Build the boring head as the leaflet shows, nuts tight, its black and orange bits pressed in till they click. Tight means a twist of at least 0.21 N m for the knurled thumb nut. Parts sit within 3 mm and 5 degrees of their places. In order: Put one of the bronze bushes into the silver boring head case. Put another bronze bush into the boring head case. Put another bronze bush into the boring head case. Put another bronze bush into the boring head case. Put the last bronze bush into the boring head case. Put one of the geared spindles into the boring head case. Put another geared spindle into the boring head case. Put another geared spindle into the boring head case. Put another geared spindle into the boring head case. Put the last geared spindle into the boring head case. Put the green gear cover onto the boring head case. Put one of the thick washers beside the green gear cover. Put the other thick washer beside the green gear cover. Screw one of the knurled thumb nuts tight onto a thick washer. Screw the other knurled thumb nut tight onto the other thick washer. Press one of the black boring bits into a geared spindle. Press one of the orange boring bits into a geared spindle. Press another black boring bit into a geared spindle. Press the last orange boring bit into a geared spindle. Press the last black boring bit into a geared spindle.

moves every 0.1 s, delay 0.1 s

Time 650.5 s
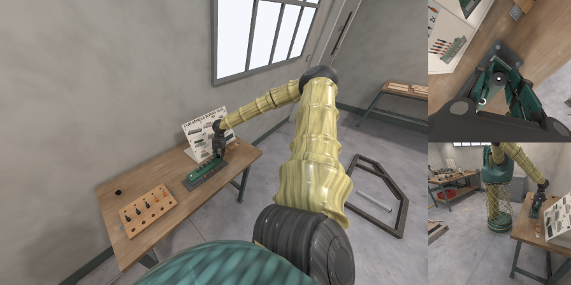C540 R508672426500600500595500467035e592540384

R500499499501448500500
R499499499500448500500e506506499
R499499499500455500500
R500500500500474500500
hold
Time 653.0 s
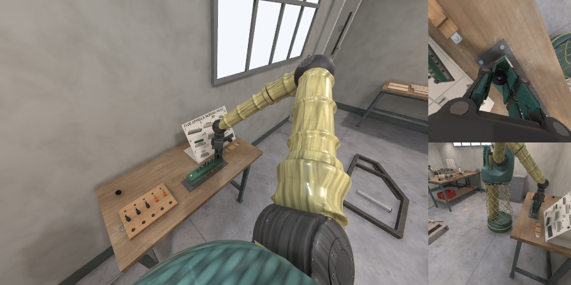C540 R507671425500600500476500403025e586532384

R500499500500554499500e481485501
R500499500500554499500
R501499500500555499500e476481500
R501499501500555499500
R501499501500555499500e471480499
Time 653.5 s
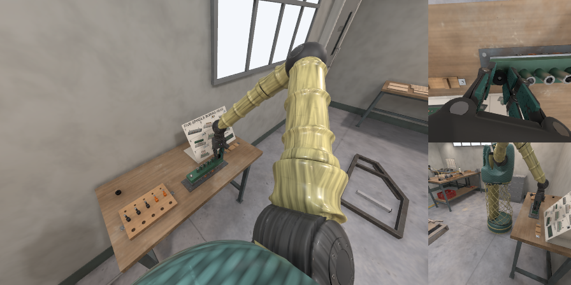C540 R508672426500600500405500469025e576524384

R501499501500554499500
R502499501500555499500e466480497
R501499501500555499500
R502499501500555499500e462482497
R502499501500555499500
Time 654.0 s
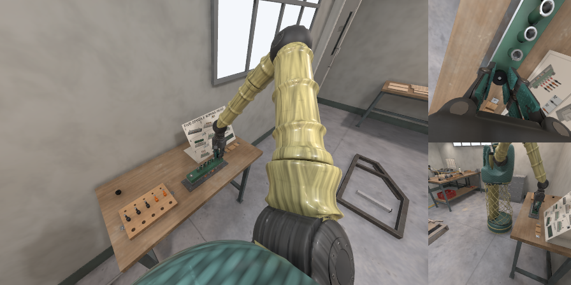C540 R508671426499600500423499564025e559514383

R502498501500555498500e459485495
R502498501500554498500
R502498501500540498500
R502498501500519498500
hold
